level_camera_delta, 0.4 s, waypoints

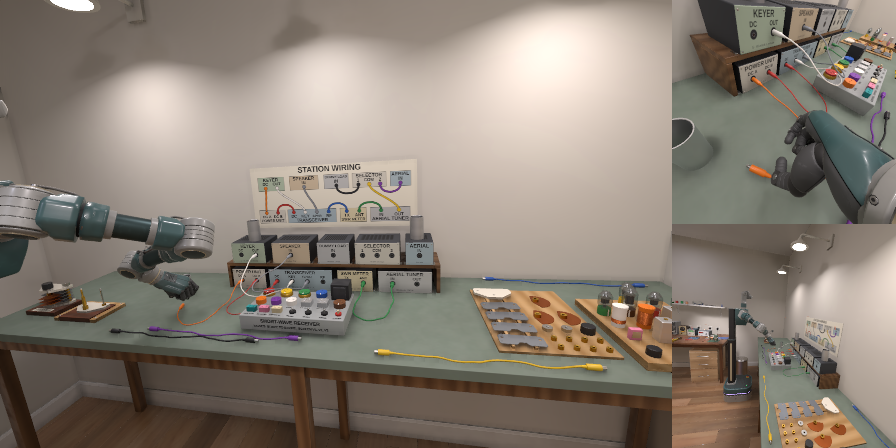R -589 473 1089, -9 90 44, 99 2 17, 11, tips 18 28 106, 17 66 107, 6 43 74, -10 40 66, -22 39 60. Base. Camera 529, -1 21 98, 100 6 0

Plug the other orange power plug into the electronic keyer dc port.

R479501481502495497501t500500500i500500500m500500500r500500500l500500500 B500500500
